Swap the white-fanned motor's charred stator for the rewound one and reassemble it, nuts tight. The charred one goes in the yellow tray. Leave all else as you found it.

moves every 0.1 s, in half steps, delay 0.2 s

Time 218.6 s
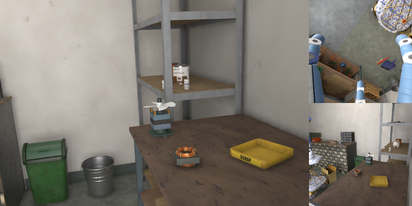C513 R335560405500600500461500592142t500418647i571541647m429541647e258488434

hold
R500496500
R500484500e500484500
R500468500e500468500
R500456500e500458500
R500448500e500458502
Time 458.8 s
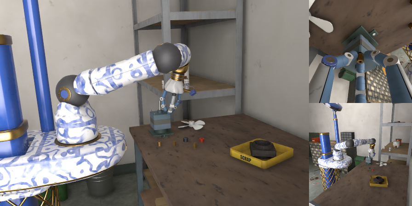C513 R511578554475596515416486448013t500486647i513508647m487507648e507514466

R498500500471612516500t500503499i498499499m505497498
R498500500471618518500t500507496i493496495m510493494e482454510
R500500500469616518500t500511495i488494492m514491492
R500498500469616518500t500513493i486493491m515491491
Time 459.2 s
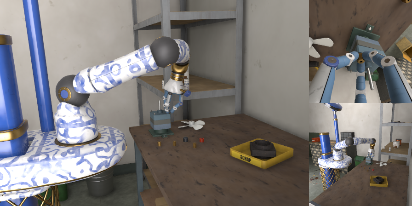C513 R511578554475596515404474512010t500487647i511506647m489507647e504506467

R498498500469616518500m514490492e480456515
R498498500471618518500t500511494m513490492
R498498500471618518500
R498498500469616518500e476458525
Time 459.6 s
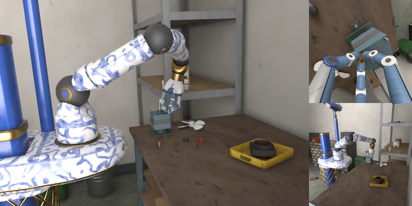C513 R511578554475596515452474584008t500488646i511506646m490507646e500496471

R500498500469616518500
R500498500469616518500i485494491m511491493
R498498500469616518500e474468527
R498498500471616518500
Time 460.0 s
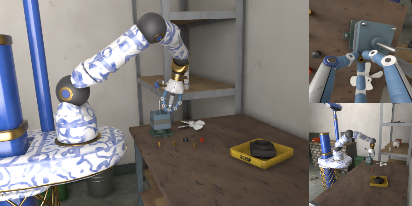C513 R511578554475596515535494593008t500488646i512505646m491506646e494487477

R498498500471616518500
R500500502469616518500i484495491m510490494
R500500502469618518500
R500500500471616518500e478480527
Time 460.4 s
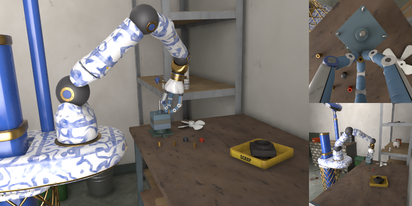C513 R511578554475596515592519534008t500488647i512505646m491507646e488481483

R500500500471616518500i486496493
R500500500469616518500
R500500500469618518500
R500500500469616518500e480488523
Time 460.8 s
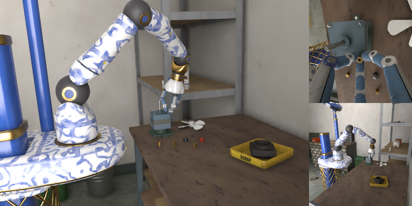C513 R512579554475596515581529449008t500487647i510505645m489505646e483477490

R500500498469616518500t500513494i489494494m514492492
R498500498471608516500
R498500500482570510500
hold
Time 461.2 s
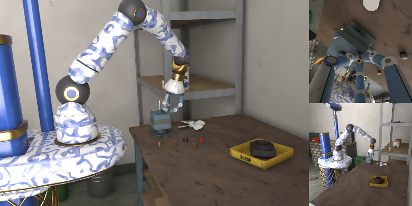C513 R512579554475596515510518402008t500488647i509506645m488505647e479474495

R500500500500504502500
Rt500510495i492495496m512491492
Rt500506497i495497498m508494496
R498500500500498500500t500502499i498499499m503498498
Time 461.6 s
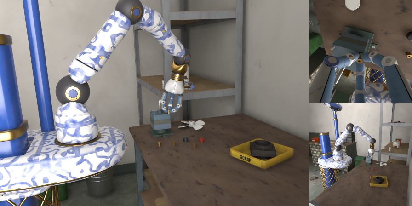C513 R512579554475596515488513402008t500488647i509506645m488506647e478474496

Rt500499500i501500500m500501500
R500500500500498500500t500499500i501500500m499501500
R500500500502490498500t500498500i501501500m498501500
R500500500511452494500t500498500i502501500
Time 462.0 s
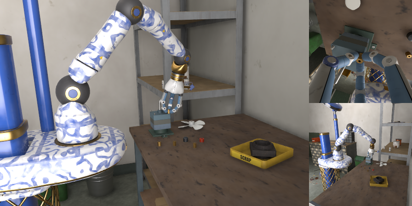C513 R512579554475596515489513401011t500486647i511506645m487507648e478474496

R500500500522412487500t500495499i505503500m495503499
R500500500529392484500i507503500m496503499e523512469
R498500500531388484500t500497500i506503501m497502499
R500500500531386482500i502501501
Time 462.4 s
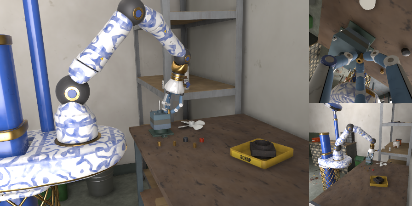C513 R511579554475596515542524413019t500482646i514509645m484509647e481476493

R500500500531386482500m501500500
R500498500529386484500m501500500e525520469
R500498500529388484500
R500500500529388484500
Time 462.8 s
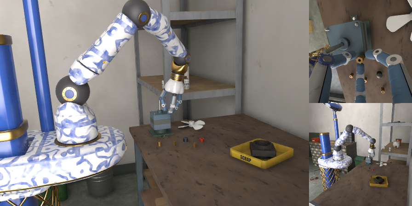C513 R511578554475596515594528479022t500481647i517510646m483510647e486479486

R498500500529386484500
R500500500531386484500e529530466
R500500500531386484500
R500500500531386482500
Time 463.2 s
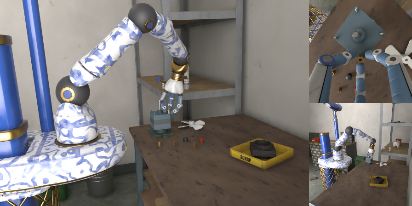C513 R511578554475596515579512560022t500481647i517510646m484510647e491484480

R498500500529388482500e529536470
R500500500529388484500
R500500498529386484500
R498500500529386484500
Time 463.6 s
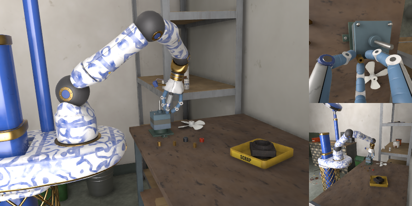C513 R511578554475596515509487599022t500481647i517510646m484510647e497492474

R498500500529386482500e524546477
R500500500531386482500
R500500498529388484500
R500500500529388484500
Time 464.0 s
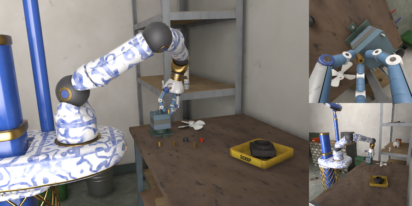C513 R511578554475596515432472567022t500481647i517510646m484510647e502501469

R500500500529386484500e520548489
R502500500529386482500
R502500500527394484500
R498500500518432490500
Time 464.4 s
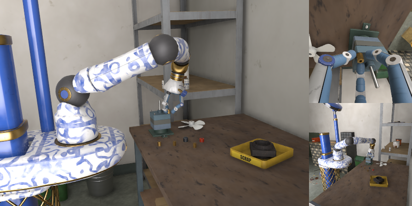C513 R511578554475596515403477489022t500481647i517510646m484510647e506510466

hold
hold
R500500500500500500500
hold
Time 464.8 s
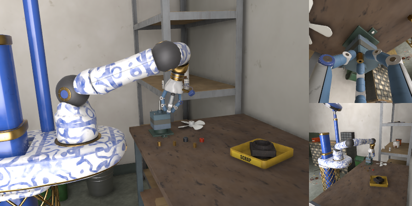C513 R511578554475596515410483459022t500481647i517510646m484510647e506513466

hold
R500500500500502500500t500503500i499499501m503498500
Rt500506500i497498501m504497500
R500500500500502500500i496498500m505497500
R500498500498510502500t500506500i495497500m505497500e500500500
R500498500487548508500t500506500i495497500m505497500
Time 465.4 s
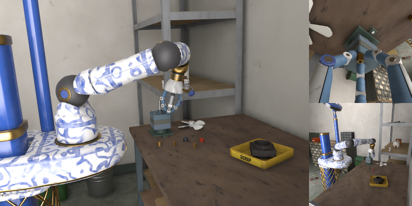C513 R511578554475596515410483459017t500485647i515509647m486508647e506513466

R500500500476590513500t500501499i495497500m501500499e489468506
R498500500471612516500i495497500
R498500500469616518500t500506497i495497497m506496497
R498500500469616518500t500511496i491495494m511493495e482454514
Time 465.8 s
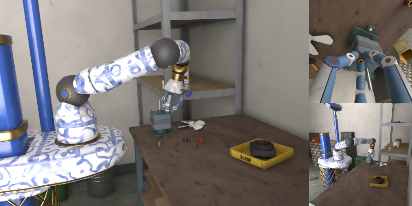C513 R511578554475596515403474504011t500487648i512507648m488507648e504507467

R500500500469618518500t500515494i486493491m516490492
R500498500471618518500i485492490m515490491
R498498502471616518500e477458521
R498498502469616518500
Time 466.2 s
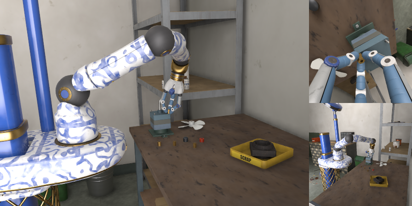C513 R511578554475596515445473579008t500489647i511506647m490507647e500497470

R500498500469616518500m513490492
R500498500469618518500e474462525
R500498500469616518500i484494490m511490493
R500500500469616518500
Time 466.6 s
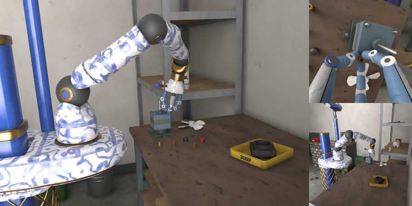C513 R511578554475596515528492596008t500488647i512505647m491507646e495489476

R500500502471618518500
R500498500471618518500e476474527
R500498500469616518500
R500500500469616518500
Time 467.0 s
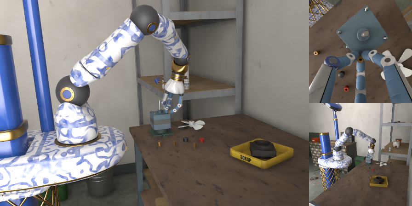C513 R512579554475596515590517541008t500487648i511504646m491506646e489482482

R500500500469616518500i485496492m511491494
R500498500471616518500e478484527
R500498500469616518500
R500500498469616518500t500514492i488495493m513491492
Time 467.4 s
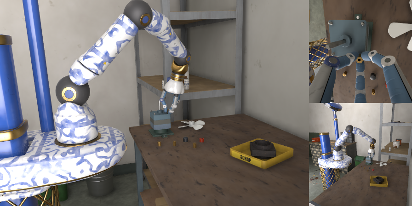C513 R512579554475596515585529456008t500487648i510505645m489505647e484478489

R498500498469616518500
R498500498469616518500t500514492i489494494m515491491e480490523
R498500498471608516500
R498498498482570510500
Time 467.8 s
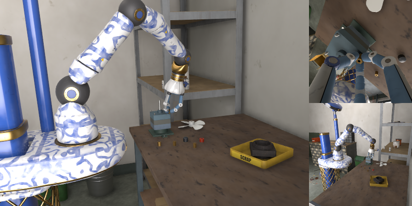C513 R512579554475596515517520403007t500488647i509506645m488505647e479475495

hold
R500500500498504502500
hold
R500500500500498500500t500512494i491495496m513491492
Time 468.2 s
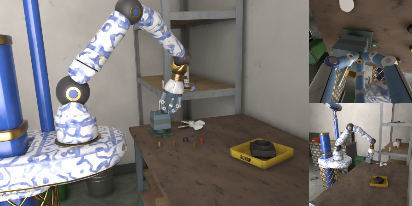C513 R512579554475596515475509404007t500488647i509505645m488506647e477474497

Rt500508496i495497498m508494495
Rt500503499i498499500m503498499
R498500498500498500500t500499500i500500499m499500500
Rt500499500i501500500m499501500
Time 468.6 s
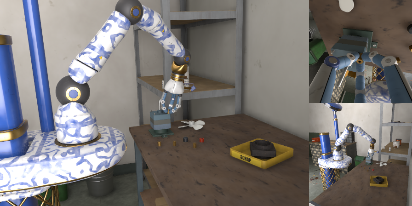C513 R512579554475596515475509404009t500488647i509506645m488506648e477474497

R498500500502490498500t500499499i501501499m499501499
R500500500513452494500t500499499i502501500m498502499
R500500500524412487500t500494499i505503500m495503499
R500498500529392484500t500494499i507504501m496503500e522510471
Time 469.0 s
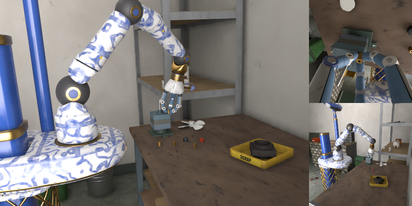C513 R511579554475596515490513401013t500486647i511507645m487507647e478474496

R500498502529386482500t500495499i506503501
R502500500529386482500t500499500i503501501m500501500
R500500500531388484500i500499501
R498500500531386484500e527520468
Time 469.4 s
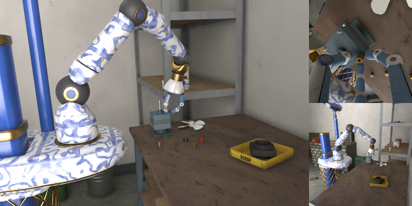C513 R512579554476596515566528430024t500480646i517510646m483510647e482476491

R500500500529386484500t500501500
R500500500529386484500
R500500500529388484500e527524468
R500498500531386482500
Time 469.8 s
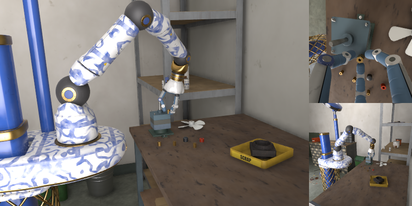C513 R511579554475596515597524508022t500481647i517509647m483510647e487481484

R500500500531386484500
R498500500529386484500
R498500500529388484500e529536470
R498500500529388484500
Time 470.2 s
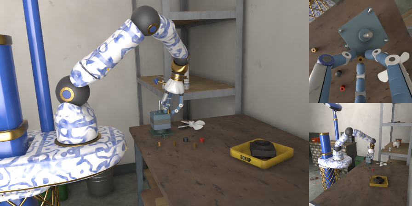C513 R511578554475596515559503580022t500481646i517509647m483510647e493486478

R500500498529386484500
R500500500531386482500e526542473
R500500500531386484500
R500500498529386484500
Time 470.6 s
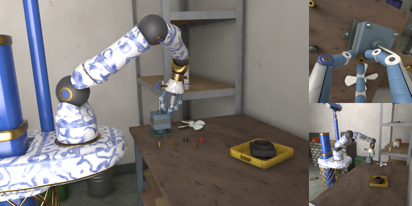C513 R511578554475596515480480596022t500481646i517509647m483510647e499495472

R500500500529388482500e523546483
R498500500529388482500
R500500500529386484500
R500500500529386484500
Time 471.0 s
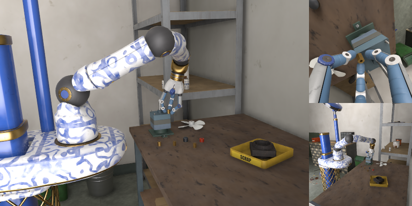C513 R511578554475596515415471544022t500481646i517509647m483510647e503504468

R500500500529394484500e516546488
R500500500518432490500
R500500500507474497500
hold
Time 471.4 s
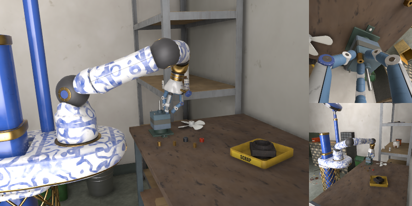C513 R511578554475596515406480474022t500481646i517509647m483510647e506512466

hold
R500500500500502500500t500502500i497499500m503498500
Rt500505500i495498500m505497500
R500500500500502500500m505497500
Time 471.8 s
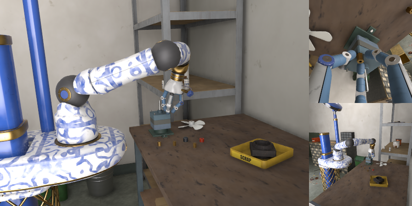C513 R511578554475596515406480472021t500481646i516509647m484510647e506513466

Rt500505500i495497500m505497500
Rt500505500i495497500m505497499
R500498500498508502500t500505500i495497500m501499499
R500500500487546506500t500503498i495497497m506496496
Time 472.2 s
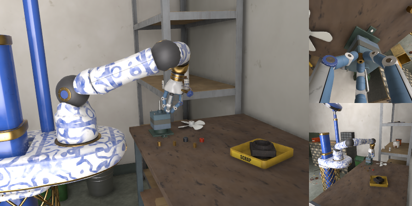C513 R511578554475596515406480473011t500487647i511507647m488507648e506512466

R498500500476586513500t500509494i487493491m514491491
R498500500471608516500t500514491i481489486m521487486e485460508
R500498500471612516500t500517490i479489485m522487485
R500498500471612516500t500516491m521487486
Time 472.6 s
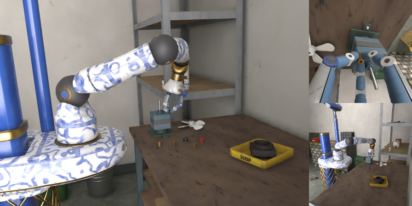C513 R511579554475596515408472526008t500488646i510505646m490507646e504506467

R500498500471612516500t500515492e480456515
R500496500471612516500i478489485m519486487
R500498500471614518500
R498498500471614518500e477460521
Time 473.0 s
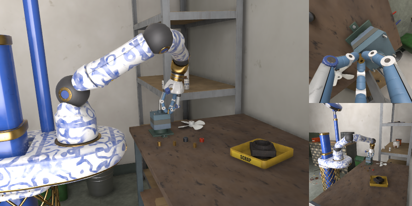C513 R511579554475596515461476589007t500488646i511505647m491507646e500497471

R498496500471612518500i476491484m517486488
R498498500471612518500
R498498500471612516500e476466527
R498498500471610516500
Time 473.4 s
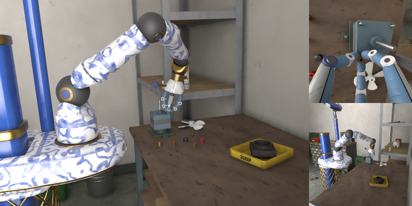C513 R511579554475596515543497590007t500488646i511504647m492507645e494488476

R500498500471612518500t500517491i476492484m516486489
R500498500471612518500
R498498500471612518500
R498498500471612518500e478480525
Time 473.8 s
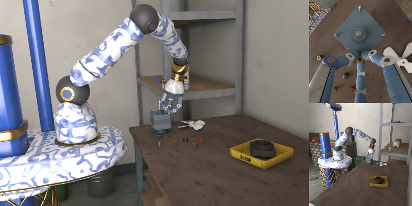C513 R512579554475596515594520530007t500487647i511504646m491506645e489482483

R500498500471612518500
R500500500471612518500
R498500500471612516500t501518489i479492486
R498498500471610516500
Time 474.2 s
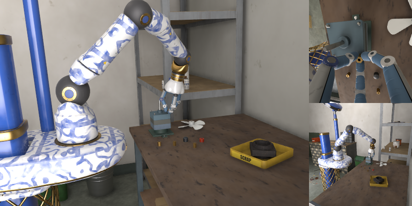C513 R512579554475596515580529448007t500487647i509505645m490505646e484478489

R498498500471612518500i481492488e480490523
R498500500471612518500
R498500500471612518500i481491488m519487486
R498500500471612518500
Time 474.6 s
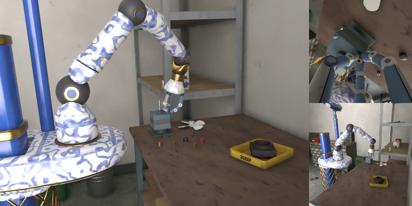C513 R512579554475596515512519402007t500488646i508505645m489506647e479475494

R498500500473604516500
R498498500482566510500m520485485
Rt500514492i483493490m517485487
R500500500498504502500t500516491i480492488m519484485
